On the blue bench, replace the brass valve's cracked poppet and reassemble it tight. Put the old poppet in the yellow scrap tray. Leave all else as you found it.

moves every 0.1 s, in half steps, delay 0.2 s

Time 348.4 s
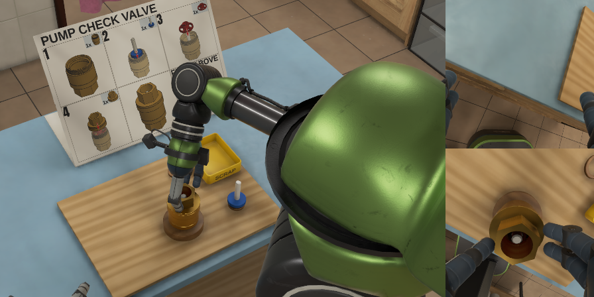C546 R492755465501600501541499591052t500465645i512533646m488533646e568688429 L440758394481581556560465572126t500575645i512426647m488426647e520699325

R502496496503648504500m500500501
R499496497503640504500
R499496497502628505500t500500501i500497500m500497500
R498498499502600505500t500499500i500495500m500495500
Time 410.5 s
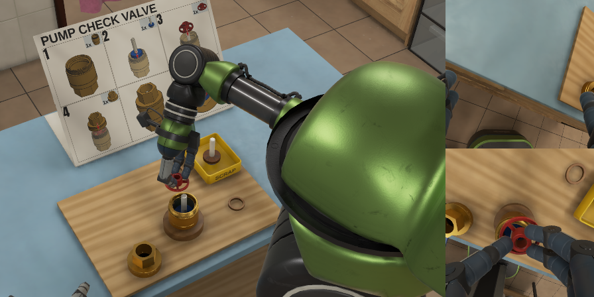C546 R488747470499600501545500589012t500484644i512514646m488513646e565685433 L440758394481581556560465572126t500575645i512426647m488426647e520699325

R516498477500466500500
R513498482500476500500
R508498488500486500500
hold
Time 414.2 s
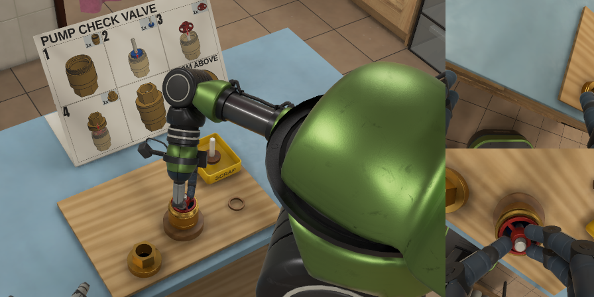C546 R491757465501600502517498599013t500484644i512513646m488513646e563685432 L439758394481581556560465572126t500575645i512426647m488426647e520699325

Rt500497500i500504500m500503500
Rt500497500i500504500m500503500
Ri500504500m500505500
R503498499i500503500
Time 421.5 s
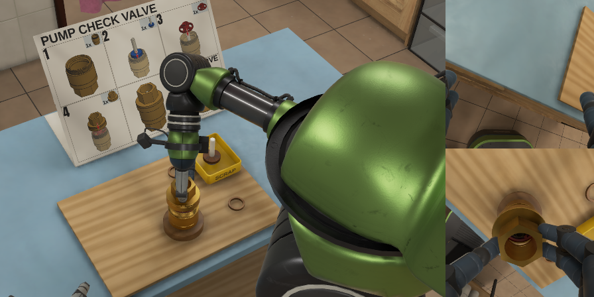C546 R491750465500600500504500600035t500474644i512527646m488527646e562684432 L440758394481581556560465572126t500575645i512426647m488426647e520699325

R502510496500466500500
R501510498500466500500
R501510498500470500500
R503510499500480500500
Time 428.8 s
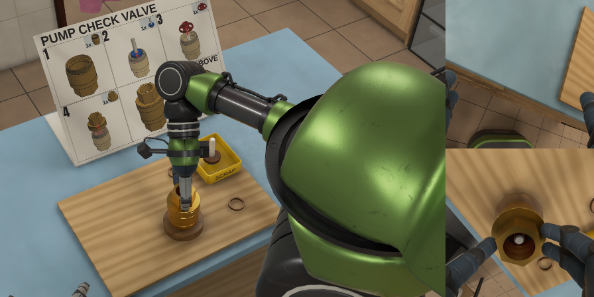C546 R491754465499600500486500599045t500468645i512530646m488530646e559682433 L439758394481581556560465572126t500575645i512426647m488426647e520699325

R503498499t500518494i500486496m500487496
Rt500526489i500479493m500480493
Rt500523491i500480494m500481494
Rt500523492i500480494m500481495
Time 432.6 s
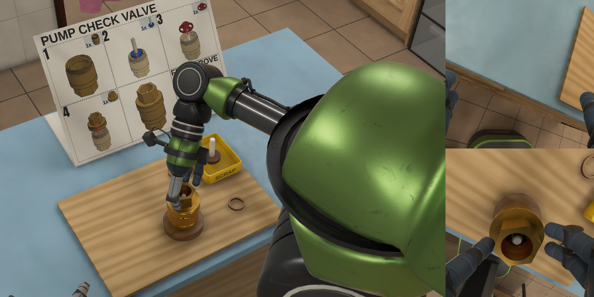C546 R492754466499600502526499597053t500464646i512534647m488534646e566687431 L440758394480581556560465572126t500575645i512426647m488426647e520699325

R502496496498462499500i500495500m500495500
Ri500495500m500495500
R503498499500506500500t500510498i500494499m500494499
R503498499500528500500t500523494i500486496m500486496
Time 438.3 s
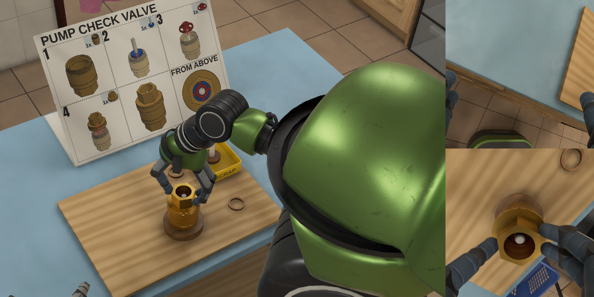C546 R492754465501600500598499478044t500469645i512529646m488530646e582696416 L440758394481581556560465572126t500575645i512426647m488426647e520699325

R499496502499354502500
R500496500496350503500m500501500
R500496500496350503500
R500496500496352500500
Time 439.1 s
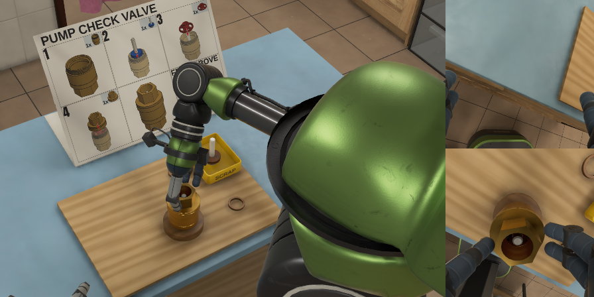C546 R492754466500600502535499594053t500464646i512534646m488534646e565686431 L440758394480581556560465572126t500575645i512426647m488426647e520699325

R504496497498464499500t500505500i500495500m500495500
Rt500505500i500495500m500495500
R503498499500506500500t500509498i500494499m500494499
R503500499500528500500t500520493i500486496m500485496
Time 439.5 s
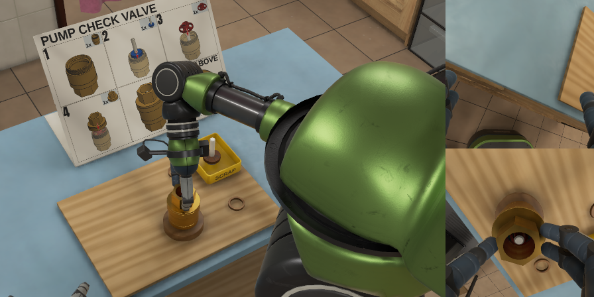C546 R491754465499600500482500598042t500470646i512529646m488529646e559682434 L439758394481581556560465572126t500575645i512426647m488426647e520699325

R503500499500568500500t500529488i500479493m500478493
R502498501502604501500t500524491i500482495m500480494
R502498501502630501500t500523492
R502498501500642500500t500521493i500483496m500482495
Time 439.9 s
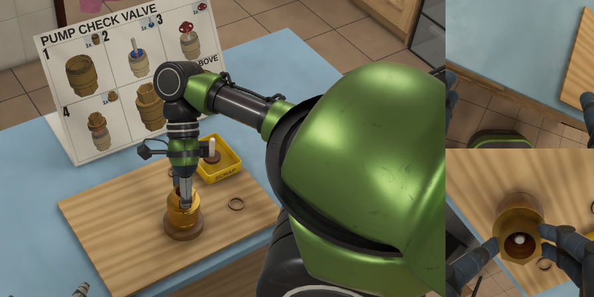C546 R491754465500600500494500600036t500473645i512526646m488527646e560683433 L440758394481581556560465572126t500575645i512426647m488426647e520699325

R502498501499648502500t500520493i500484496m500483495
R503498499501650503500t500519494i500485496
R503498499501652503500t500518494i500486496m500485496
R503498499501650503500i500487496
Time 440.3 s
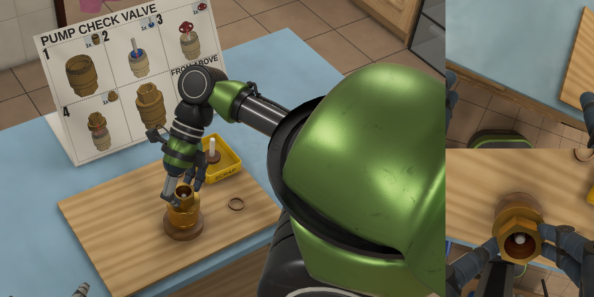C546 R491754465501600501562499578036t500473645i512526646m488527646e571690427 L440758394481581556560465572126t500575645i512426647m488426647e520699325

R502498501503644504500t500518495
R502498501503632504500t500513496i500490497m500489497
R502498501504598504500t500505499i500497499m500496499
R500498500503560504500t500499500i500501500m500501500
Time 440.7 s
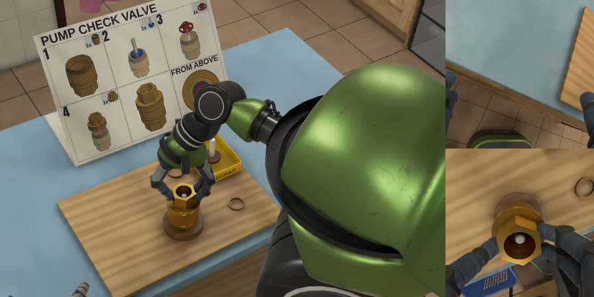C546 R491754465502600500600498508036t500473645i512526646m488527646e580695418 L439758394481581556560465572126t500575645i512426647m488426647e520699325

R502498501503518504500t500498500i500502500m500502500
R502498501502482501500t500497500i500503500m500503500
R503498499500440500500t500497500i500504500m500504500
R503498499500402500500t500495500i500506500m500505500
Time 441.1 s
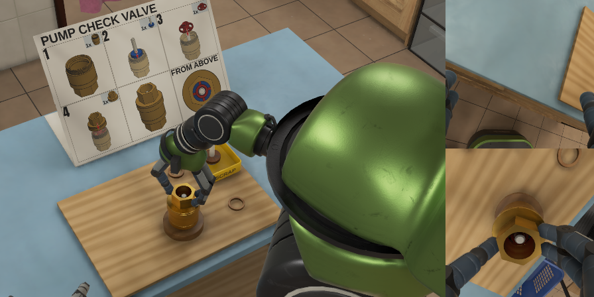C546 R491754465500600500594500467040t500471645i512527646m488529646e582696415 L440758394481581556560465572126t500575645i512426647m488426647e520699325

R502498501500376500500
R500498500499360502500
R500498500496354503500
R500496500496350503500
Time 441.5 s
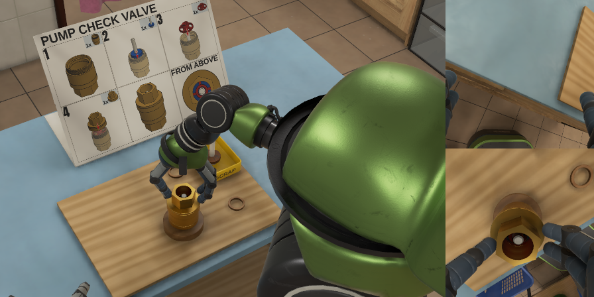C546 R492754465502600501600498509050t500466645i512533646m488533646e580695418 L440758394481581556560465572126t500575645i512426647m488426647e520699325

R499496502496350503500
R500496500497352501500
R501496498497360501500
R502494496496372498500t500504500i500496500m500496500
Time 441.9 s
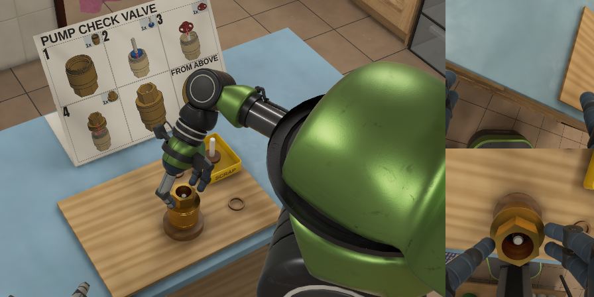C546 R492754465501600501570499572052t500465645i512534646m488534646e571690427 L440758394480581556560465572126t500575645i512426647m488426647e520699325

R502494496496402498500i500495500m500495500
R501496498496432498500t500504500
R501498498498462499500t500504500i500496500m500495500
Rt500504500i500496500m500495500
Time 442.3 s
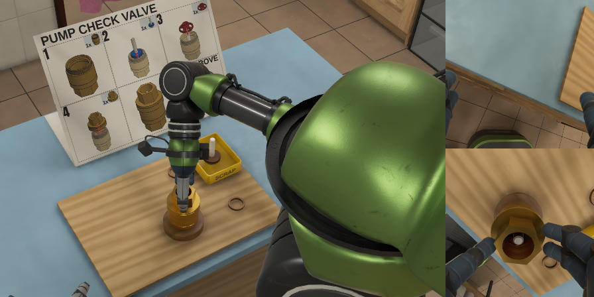C546 R491754465499600501495499600047t500467645i512531646m488531646e561683433 L439758394481581556560465572126t500575645i512426647m488426647e520699325

R503498499t500504500
Rt500511497i500492498m500491498
Rt500523492i500483495m500482494
R503498499t500529487i500478492m500476491
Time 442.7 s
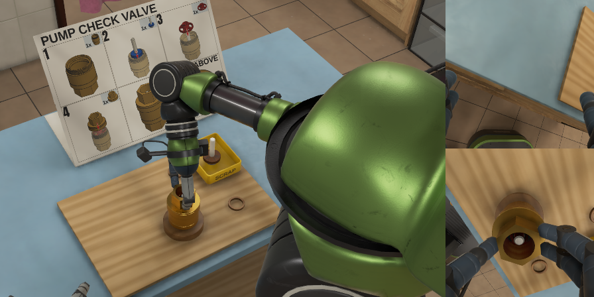C546 R491754465500600500478500598040t500471645i512527646m488528647e558681434 L440758394481581556560465572126t500575645i512426647m488426647e520699325

R503498499500502500500t500525490i500481494m500479493
R503496499500514500500t500525491i500480494
R503496499500532500500t500524492i500481495
R503498499500568500500t500523492m500480494
R503498499502604501500i500482495
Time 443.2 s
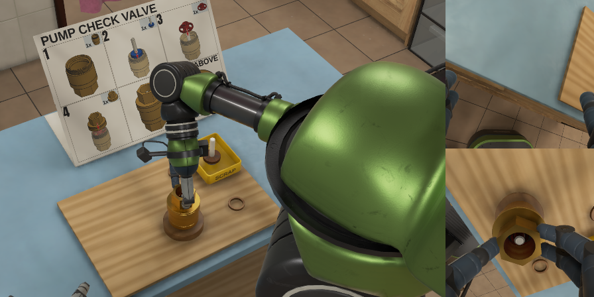C546 R491754465500600500482500598036t500473644i512525646m488526646e558681434 L439758394481581556560465572126t500575645i512426647m488426647e520699325

R503498499502630501500t500522493i500483495m500481495
R503498499499642502500i500484495m500482495
R503498499499648502500t500521493
R503498499499650502500t500520494i500485496m500483495
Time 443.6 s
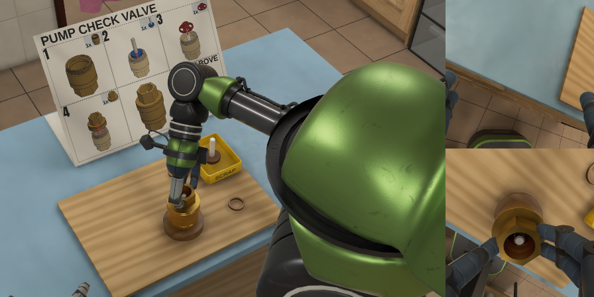C546 R491754465501600501536499593036t500473644i512525646m488526646e565686431 L440758394481581556560465572126t500575645i512426647m488426647e520699325

R503498499501650503500
R503498499503648504500t500519494
R503498499503642504500i500486496m500484495
R501498498503630504500t500514496i500489497m500488497
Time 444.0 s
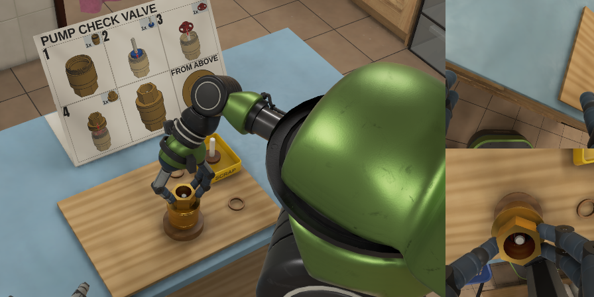C546 R491754465502600500593498537036t500473644i512525646m488526646e576693422 L439758394481581556560465572126t500575645i512426647m488426647e520699325

R500498500503596504500t500505499i500496499m500496499
R500498500503558504500t500499500i500501500m500501500
R502498501504518502500t500498500i500502500m500502500
R502498501502482501500t500497500i500503500m500503500
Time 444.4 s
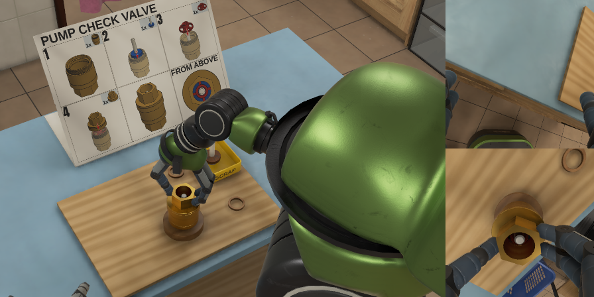C546 R491754465501600499597499476037t500472644i512526646m488527647e582696416 L439758394481581556560465572126t500575645i512426647m488426647e520699325

R503500499501440498500t500496500i500504500m500504500
R503500499501402498500t500495500i500506500m500506500
R503498499500376500500t500496501m500504500
R502498501499360502500
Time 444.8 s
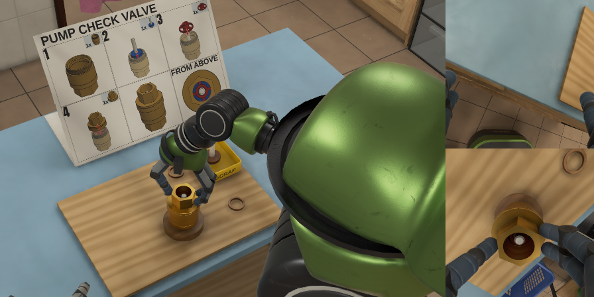C546 R492754465500600500598500478044t500469645i512529646m488530647e582696416 L440758394481581556560465572126t500575645i512426647m488426647e520699325

R499496502496354503500i500502500
R499496502496350503500
R500496500496350503500
R501496498497352501500
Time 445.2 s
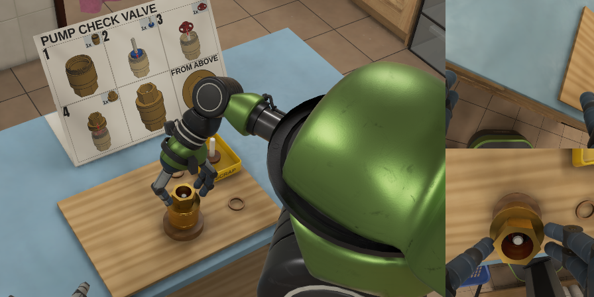C546 R492754465501600501583498556052t500464645i512534646m488534647e577693422 L440758394480581556560465572126t500575645i512426647m488426647e520699325

R501496498496360500500
R501496498496372498500t500504500i500496500m500496500
R502496496496402498500t500505500i500495500m500495500
R502496496498434499500t500505500m500495500
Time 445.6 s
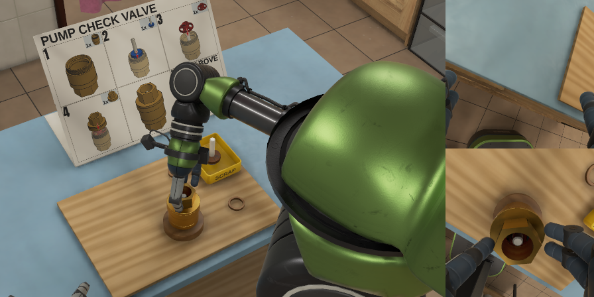C546 R491754466499600501517499598052t500465646i512534646m488534647e566687431 L439758394480581556560465572126t500575645i512426647m488426647e520699325

R502496496498462499500t500505500i500495500m500495500
R503496499498484499500t500505500i500495500m500496500
R503496499501506498500t500510498i500493499m500493499
R503498499501530498500t500522492i500485496m500483495
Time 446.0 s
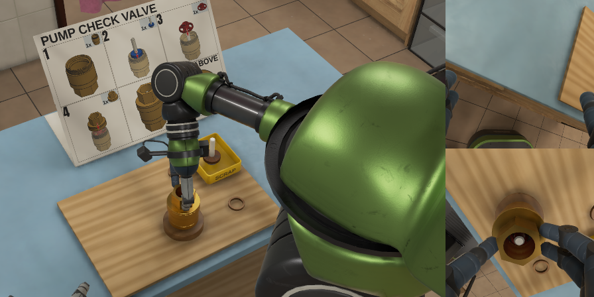C546 R491754465499600500482500598042t500470646i512529646m488529647e559682434 L439758394481581556560465572126t500575645i512426647m488426647e520699325

R503500499500568500500t500529488i500479493m500477492
R502498501502604501500t500523491i500483495m500481494
R502498501502630501500t500519493i500486496m500483495
R502498501499644502500t500517494i500488496m500485495
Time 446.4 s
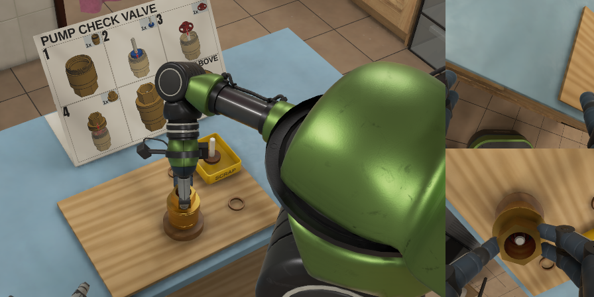C546 R491754465500600500501500600036t500473645i512526646m488527646e560683433 L439758394481581556560465572126t500575645i512426647m488426647e520699325

R503498499499648502500i500488497m500486496
R503498499501650503500
R503498499501652503500t500519494m500485496
R503498499503650504500
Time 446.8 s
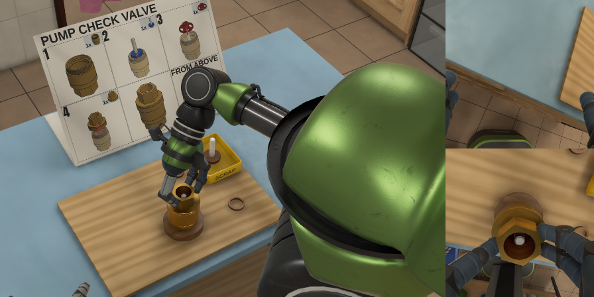C546 R491754465501600501570499572036t500473645i512525646m488527646e571690427 L440758394481581556560465572126t500575645i512426647m488426647e520699325

R503498499502644505500
R502496501502632505500t500514496i500490497m500488497
R500496500502598505500t500505499i500497499m500496499
R500496500503560504500t500499500i500501500m500501500
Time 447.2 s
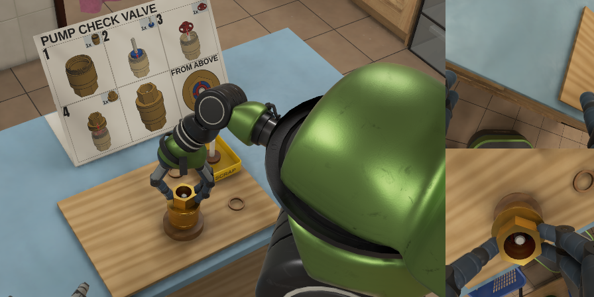C546 R491754465502600500600498508036t500473644i512526646m488527646e580695418 L439758394481581556560465572126t500575645i512426647m488426647e520699325

R502496501504518502500t500498500i500502500m500502500
R502498501502482501500t500497500i500503500m500503500
R503500499500440500500t500496500i500504500m500504500
R503500499500404500500t500495500i500506500m500505500
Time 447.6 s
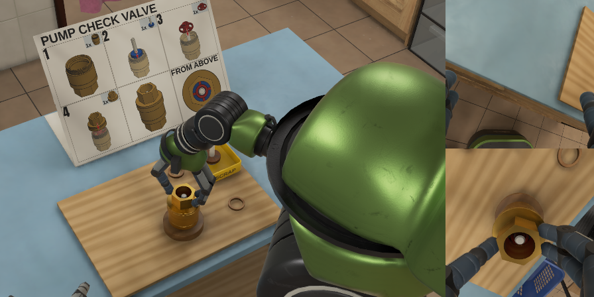C546 R491754465500600500595500468041t500470645i512527646m488529647e582696415 L440758394481581556560465572126t500575645i512426647m488426647e520699325

R502498501500376500500
R500498500499360502500t500498501
R499496502496352503500t500499501
R498496499496350503500
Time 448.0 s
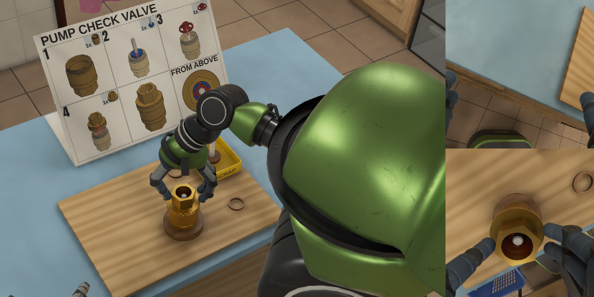C546 R492754465502600501600498509050t500466645i512532646m488533647e580695418 L440758394481581556560465572126t500575645i512426647m488426647e520699325

R500496500496350503500
R501496498497352501500i500501501
R501496498497360501500
R501494498496374498500t500504500i500496500m500496500
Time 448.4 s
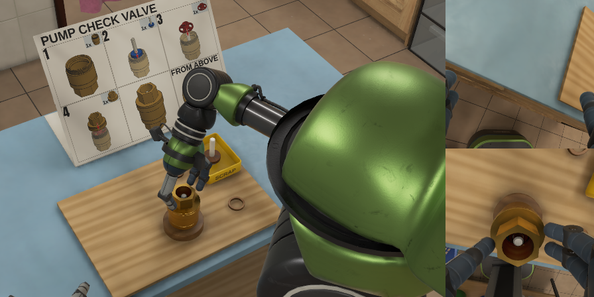C546 R492755465500600502553499585052t500465646i512534646m488534647e571690427 L440758394480581556560465572126t500575645i512426647m488426647e520699325

R502494496496402498500t500505500i500495500m500495500
R502496496496432498500t500505500i500495500m500495500
R504498497498462499500t500505500i500495500m500495500
R503498499t500504499i500497499m500498499
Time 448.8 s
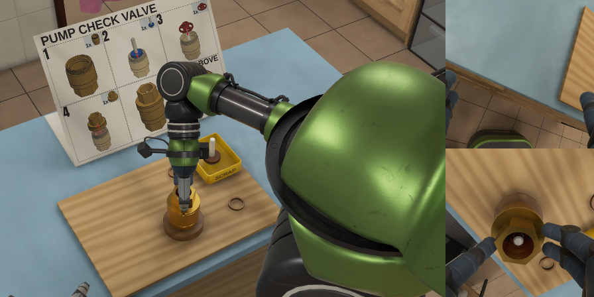C546 R491754465499600500490500600045t500468646i512531647m488531647e561683433 L439758394481581556560465572126t500575645i512426647m488426647e520699325

Rt500515495i500489497m500489497
Rt500525490i500481494m500481494
Rt500528488i500479493m500478493
Ri500479493m500477493
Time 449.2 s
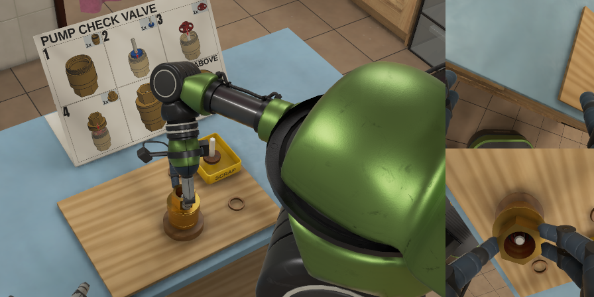C546 R491754465500600500479500598037t500473645i512526646m488527646e558681434 L440758394481581556560465572126t500575645i512426647m488426647e520699325

R502496501500502500500t500525491i500480494m500478494
R502496501500512500500m500479494
R500496500500530500500t500524491i500481494m500480494
R502498501500566500500
R503498499502602501500t500523492i500483495m500481495
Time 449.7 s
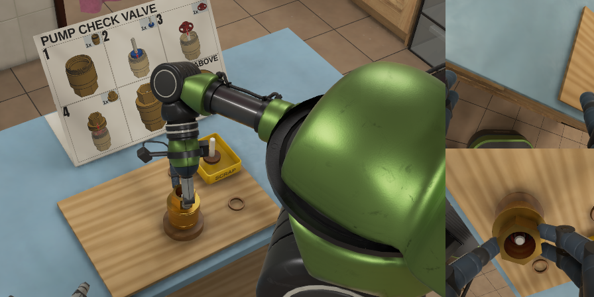C546 R491754465500600500482500598036t500473644i512526646m488527646e558681434 L440758394481581556560465572126t500575645i512426647m488426647e520699325

R503498499502628501500t500522492
R503498499499642502500m500482495
R503498499499648502500t500521493i500484496
R503498499499648502500
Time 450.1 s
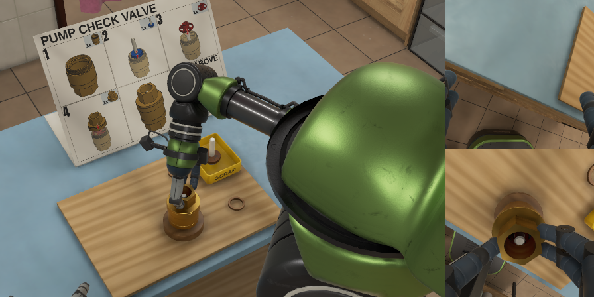C546 R491754465501600501535499594036t500473644i512526646m488527646e565686431 L440758394481581556560465572126t500575645i512426647m488426647e520699325

R503498499501642503500m500483495
R501498498501630503500t500515496i500488497m500487497
R503498499502596505500t500505499i500496499m500496499
R502498501502560505500t500499500i500501500m500501500
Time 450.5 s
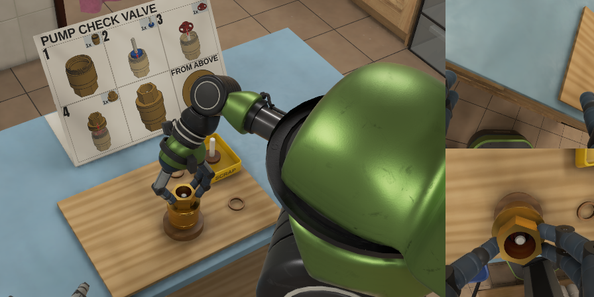C546 R491754465502600500591498541036t500473644i512526646m488527646e576693423 L439758394481581556560465572126t500575645i512426647m488426647e520699325

R502498501501518503500t500498500i500502500m500502500
R502498501502484501500t500498500i500503500m500503500
R502498501500442500500t500497500i500504500m500504500
R503500499500408500500t500494500i500506500m500505500
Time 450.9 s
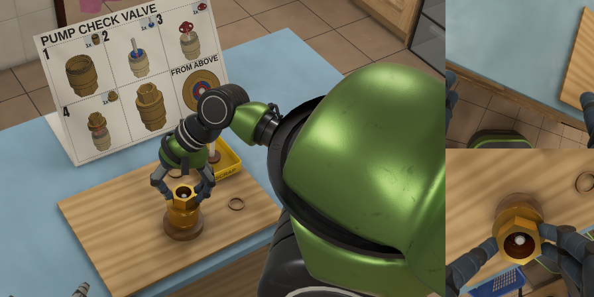C546 R491754465500600500599500511041t500470645i512527646m488529647e580695418 L440758394481581556560465572126t500575645i512426647m488426647e520699325

R503498499500388500500i500505500
R501498498499386502500
R501496498497410501500t500499501
R501496498497438501500
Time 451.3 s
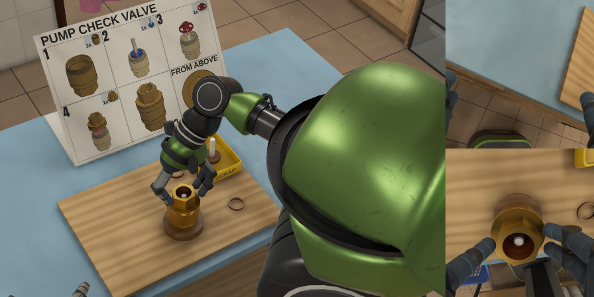C546 R492755465501600501583499555051t500465645i512533646m488533646e577693422 L439758394481581556560465572126t500575645i512426647m488426647e520699325

R501496498498464499500
hold
hold
hold
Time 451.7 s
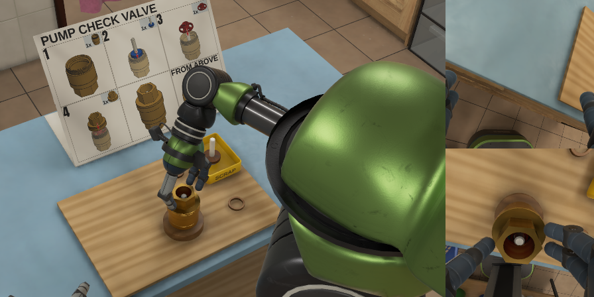C546 R491754465500600500559500580052t500464646i512534646m488534646e571690427 L439758394481581556560465572126t500575645i512426647m488426647e520699325

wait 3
R503500499
hold
R503502499
hold
hold
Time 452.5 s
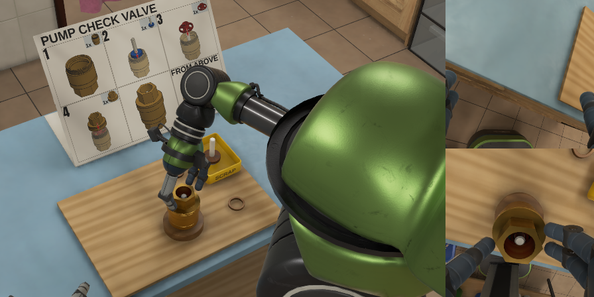C546 R491754465500600500558500581052t500464646i512534646m488534646e570690427 L440758394481581556560465572126t500575645i512426647m488426647e520699325

hold
R501498498499506502500
R501498498499510502500t500504500i500496500m500496500
R503498499500510500500t500512500i500489500m500489500
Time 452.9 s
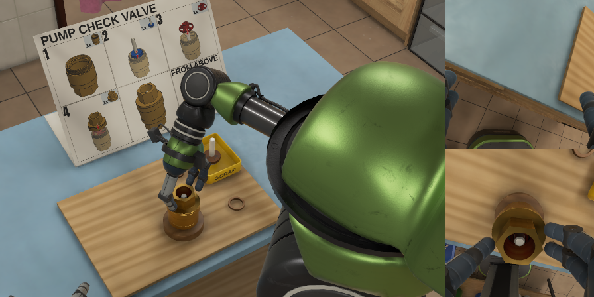C546 R491755465500600500558500581052t500464646i512534646m488534646e570690427 L440758394481581556560465572126t500575645i512426647m488426647e520699325

Rt500509498i500494499m500493499
Rt500502500i500498500m500498500
Rt500504499i500499500m500498500
Rt500517495i500488497m500488497
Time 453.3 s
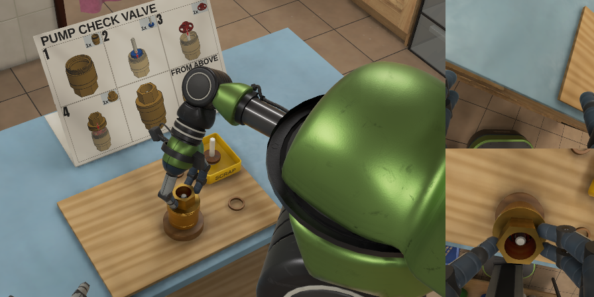C546 R491755465500600500562500579039t500471646i512527646m488527646e571690427 L440758394481581556560465572126t500575645i512426647m488426647e520699325

Rt500530488i500478493m500478493
Rt500535484i500474491m500474491
R502498501499502502500m500475491
R502498501499514502500m500475491
R502498501502532501500
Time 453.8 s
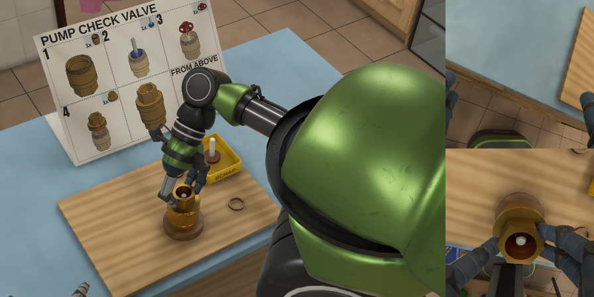C546 R491755465500600500562500579035t500473644i512525646m488525646e571690427 L439758394481581556560465572126t500575645i512426647m488426647e520699325

R502498501502554501500
R502498501502570501500
R502498501499574502500
R503498499499570502500
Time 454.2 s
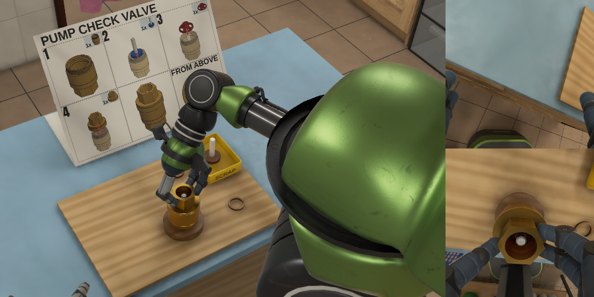C546 R491755465500600500572499569034t500473644i512525646m488525646e573691425 L439758394481581556560465572126t500575645i512426647m488426647e520699325

R504498502501558503500
R504498502501548503500
R504498502502536501500
R502498501500528500500
